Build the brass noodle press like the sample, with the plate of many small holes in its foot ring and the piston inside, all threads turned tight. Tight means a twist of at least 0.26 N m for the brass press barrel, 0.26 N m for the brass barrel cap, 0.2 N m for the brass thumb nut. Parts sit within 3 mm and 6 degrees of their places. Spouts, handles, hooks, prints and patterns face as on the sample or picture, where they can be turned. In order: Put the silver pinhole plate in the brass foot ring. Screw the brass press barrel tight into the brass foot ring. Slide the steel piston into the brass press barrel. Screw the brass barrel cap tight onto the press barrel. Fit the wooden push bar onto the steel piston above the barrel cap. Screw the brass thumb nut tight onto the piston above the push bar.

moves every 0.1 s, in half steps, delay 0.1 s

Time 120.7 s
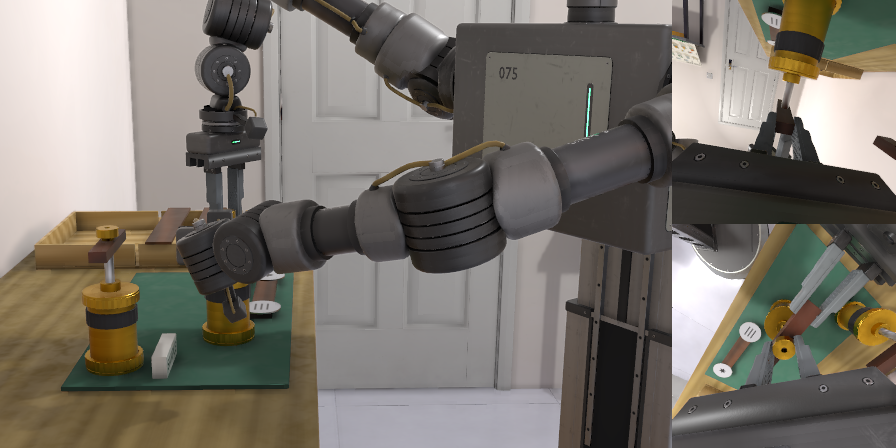C514 R459576566500600500426500432029e463479621 L460580555491512599400500490022e531552466

R500508500500620500500e494508500
R500510500500620500500
R498508500500622500500
R498508500500624500500
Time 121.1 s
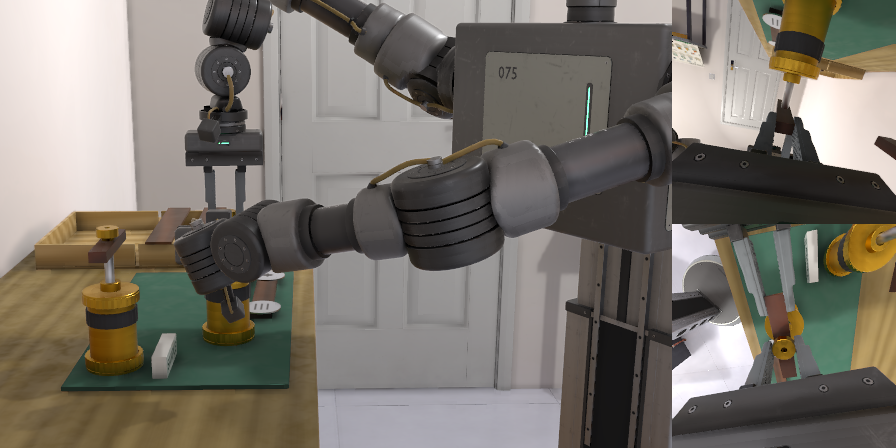C514 R459577566500600500400500496030e463479621 L460580555492512599400500492022e530551467

R498508502500624500500e496510502
R498506502500616502500e496510504
R498504502500592502504
R500504500500562500500
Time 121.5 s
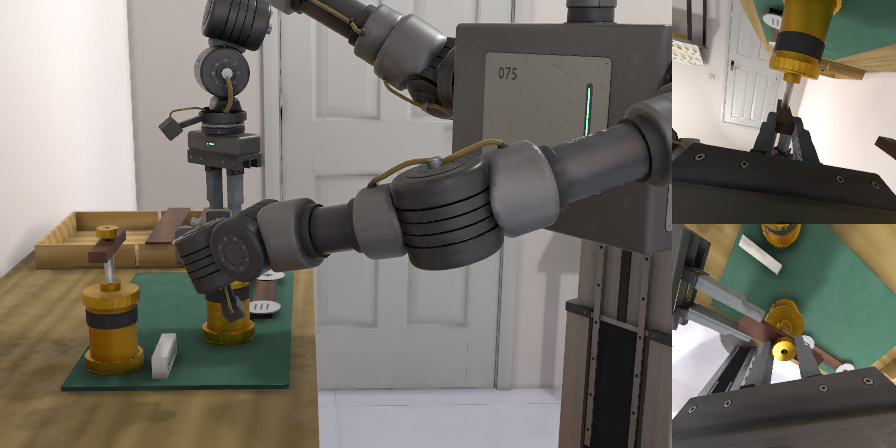C514 R459577566500600500429500571029e462480621 L460580555492512599400500492022e530551466

R500502500500534500500
R500502500
hold
hold
